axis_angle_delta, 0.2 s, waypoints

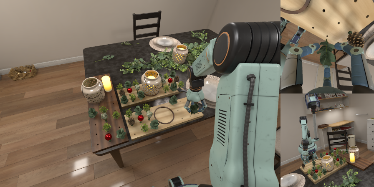R 370 -259 109, -21 -15 -97, 11 -99 12, 47, tips 0 -32 146, 27 15 146, -27 16 146. Base. Head -18 48. Camera 49 186 736, 64 -21 -74, -31 -95 0

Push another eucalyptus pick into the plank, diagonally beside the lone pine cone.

position: 0.0 0.0 -1.8; rotation: -0.53 -0.85 0.00 2.1; gripper: 3.2; thumb: 0.0 1.2 -0.4; index: -1.4 -1.0 -0.6; middle: 1.4 -0.9 -0.5
base: 0.0 0.0 0.0
